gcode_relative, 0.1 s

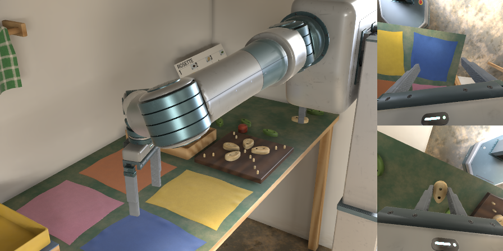R 296 -527 69, 0 0 -100, -25 97 -1, 42. L 336 472 223, 0 0 -100, -27 96 0, 128. Base. Camera -329 1215 890, 52 -74 -43, -82 -57 -2

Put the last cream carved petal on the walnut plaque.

T1 G91 G1 X2.8 Y20.7 Z1.0 A-0.1 B0.0 C-3.1 S32.4
